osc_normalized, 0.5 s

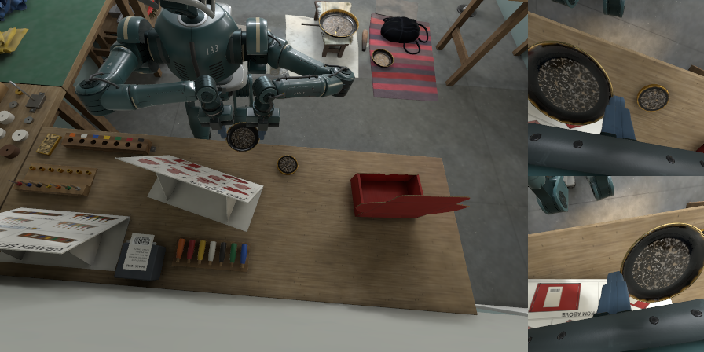R 341 84 145, 14 12 -98, 0 99 12, 0. L 348 225 147, 14 -4 -99, 0 100 -4, 0. Base. Camera 816 208 906, -37 3 -93, 2 100 2

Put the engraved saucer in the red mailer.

[0.000, 0.000, 0.000, 0.000, 0.000, 0.000, 1.00, 0.000, 0.000, 0.000, 0.000, 0.000, 0.000, 1.00, 0.049, 0.556, -0.012]
